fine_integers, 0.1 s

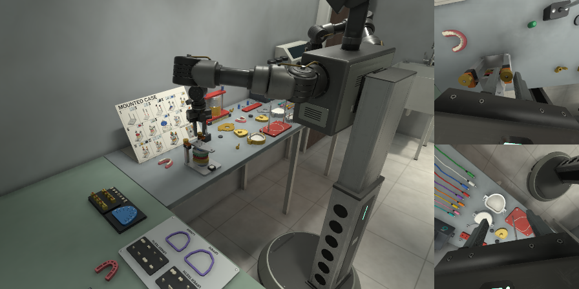R 435 -368 251, 0 0 -100, -85 53 0, 81. L 512 358 142, 0 0 -100, -25 -97 0, 31. Base. Camera -458 1040 755, 67 -55 -50, -63 -78 0
43485,-36762,25099,-15160,27492,-1,8090,51217,35833,14179,31115,-4017,-43,3150,0,0,0

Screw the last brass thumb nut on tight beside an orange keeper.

43478,-36774,25101,-15159,27491,0,8090,51232,35836,14162,31031,4579,-26,3149,2,0,1
